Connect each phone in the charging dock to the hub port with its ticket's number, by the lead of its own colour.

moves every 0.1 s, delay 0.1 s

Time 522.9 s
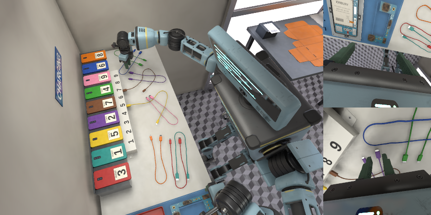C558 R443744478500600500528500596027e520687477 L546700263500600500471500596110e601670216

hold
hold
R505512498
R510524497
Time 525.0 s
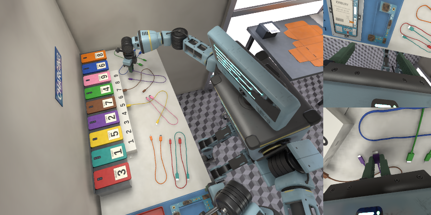C558 R449749475500600500524500597015e526688482 L546700263500600500471500596110e601670216

R534484467500479500500
R537490464500478500500
R537492463500478499500
R536494461500481499500
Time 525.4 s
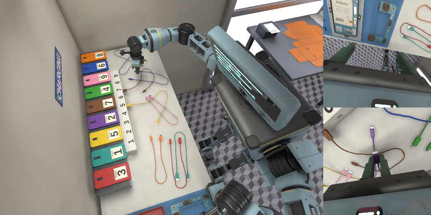C558 R463740462499600500495500600015e536686489 L546700263500600500471500596110e601670216

R534496460499486499500
R533497459499491499500
R532499458500495499500e498497500
R531500456e493497496
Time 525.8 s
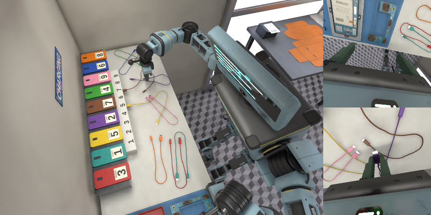C558 R478738444499600500473500596015e539686491 L546700263500600500471500596110e601670216

R529500456e489498494
R528501455
R526500455
R524501454
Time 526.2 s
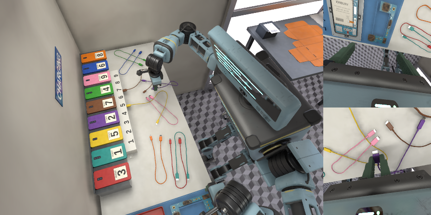C558 R491738425499600501472499596015e535685488 L546700263500600500471500596110e601670216

R521501453
R518501451
R517501450499500499500e466498467
R516501451e467497463
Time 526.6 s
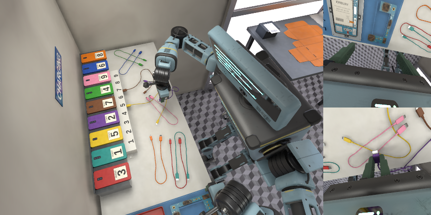C558 R500738404499600501472499596015e521686478 L546700263500600500471500596110e601670216

R515500453e469498459
R513500459
R510500469
R506501484
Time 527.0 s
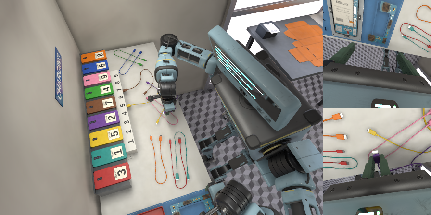C558 R506738383500600500472500596015e508685460 L546700263500600500471500596110e601670216

R502500495
hold
hold
hold
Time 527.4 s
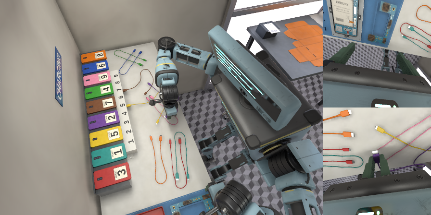C558 R508738379500600500472500596015e505685456 L546700263500600500471500596110e601670216

hold
hold
hold
hold
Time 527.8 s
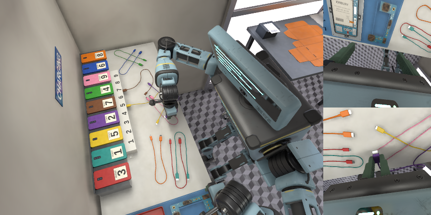C558 R508738379500600500472500596015e505685456 L546700263500600500471500596110e601670216

R498500498
R490500489
R480501479
R470502470
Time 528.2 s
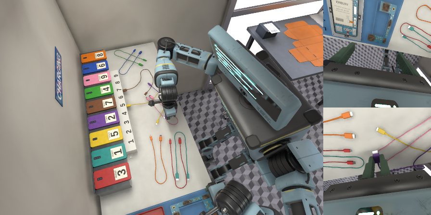C558 R506738377500600500472500596015e504685454 L546700263500600500471500596110e601670216

R461503467e487499466
R454504474e491499473
R450505484e494502478
R448511492e496505484
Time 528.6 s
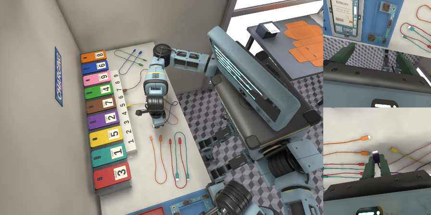C558 R490740364501600500472500596015e499686441 L546700263500600500471500596110e601670216

R451520497e496509484
R463524498e498511489
R478525498e499511492
R490517499
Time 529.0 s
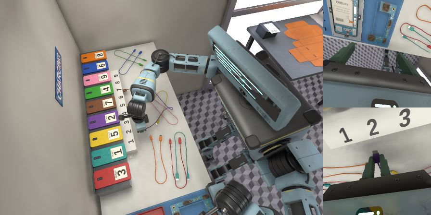C558 R470747362501600500472500596015e498689434 L546700263500600500471500596110e601670216

hold
hold
hold
hold
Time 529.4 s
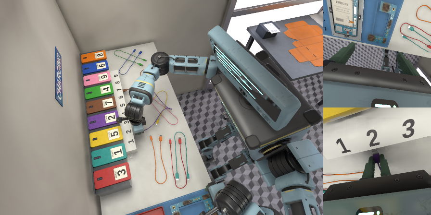C558 R467752362500600500472500596015e498691433 L546700263500600500471500596110e601670216

hold
hold
hold
R497500502
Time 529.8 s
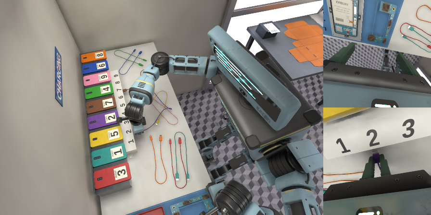C558 R467752362500600500472500596015e498691433 L546700263500600500471500596110e601670216

R493501503
R492501501
R493501499
R491500497500500501500
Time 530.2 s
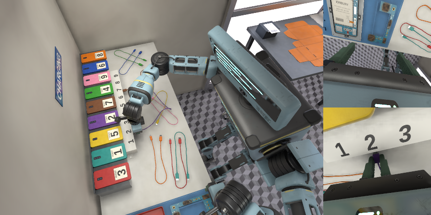C558 R465752363500600500472500596015e497691433 L546700263500600500471500596110e601670216

R488500496499500502500
R485501495499500503500
R484501495499500504500
R486501496
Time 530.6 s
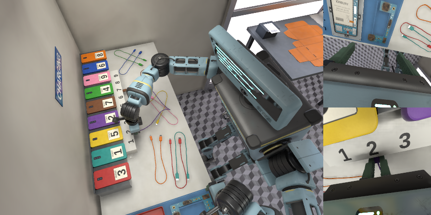C558 R462752362500600500471500596015e497691430 L547699264500600500471500596110e601670216

R487501496
R493501498498501502500
R499500499499501501500
R501500499499501501500
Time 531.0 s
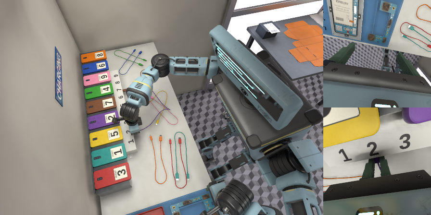C558 R462752362501600501471500596015e497692430 L547699263500600500471500596110e601670216

hold
R500500499
hold
hold
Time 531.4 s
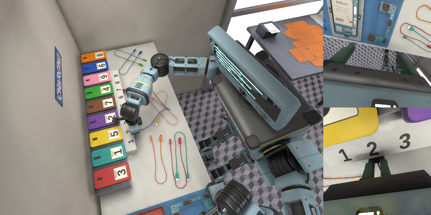C558 R462752362500600500471500596015e497692431 L546700263500600500471500596110e601670216

hold
hold
hold
hold
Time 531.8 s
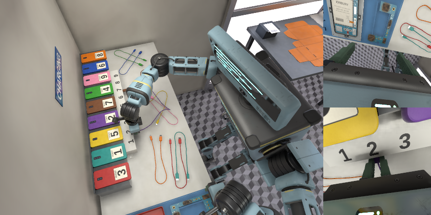C558 R462752362500600500471500596015e497692431 L546700263500600500471500596110e601670216

hold
hold
hold
hold
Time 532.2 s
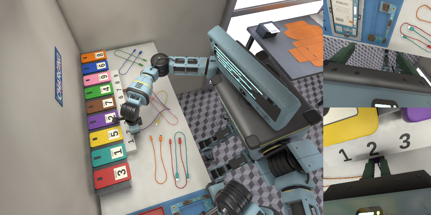C558 R462752362500600500471500596015e497692431 L546700263500600500471500596110e601670216

hold
hold
hold
hold
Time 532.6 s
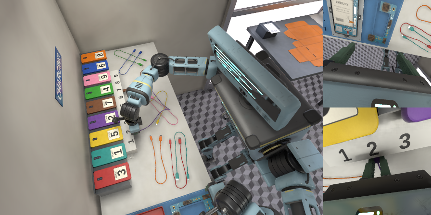C558 R462752362500600500471500596015e497692431 L546700263500600500471500596110e601670216

hold
hold
hold
hold
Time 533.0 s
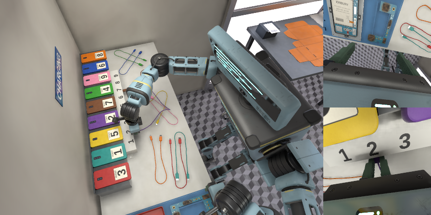C558 R462752362500600500472500596015e497692431 L546700263500600500471500596110e601670216

hold
hold
hold
hold
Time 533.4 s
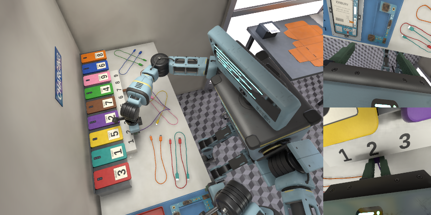C558 R462752362500600500472500596015e497692431 L546700263500600500471500596110e601670216

hold
hold
hold
hold
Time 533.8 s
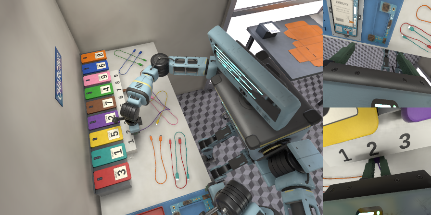C558 R462752362500600500472500596015e497692431 L546700263500600500471500596110e601670216

hold
hold
R500500499500500500512
hold
